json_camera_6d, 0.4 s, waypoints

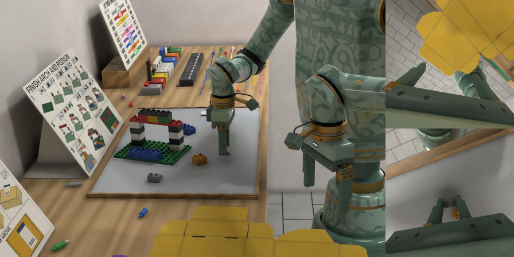R 87 50 1682, 4 93 36, -21 36 -91, 31. L 256 124 1172, 5 93 37, -35 -33 88, 110. Base. Camera 736, -6 -93 -37
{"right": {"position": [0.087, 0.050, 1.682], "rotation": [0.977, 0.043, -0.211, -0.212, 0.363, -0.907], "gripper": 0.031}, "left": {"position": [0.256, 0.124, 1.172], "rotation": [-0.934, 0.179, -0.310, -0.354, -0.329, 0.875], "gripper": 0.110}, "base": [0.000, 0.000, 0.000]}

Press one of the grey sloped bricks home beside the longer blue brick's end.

{"right": {"position": [0.039, 0.032, 1.687], "rotation": [0.755, 0.213, -0.620, -0.654, 0.298, -0.695], "gripper": 0.000}, "left": {"position": [0.256, 0.124, 1.172], "rotation": [-0.930, 0.185, -0.317, -0.363, -0.330, 0.872], "gripper": 0.110}, "base": [0.000, 0.000, 0.001]}
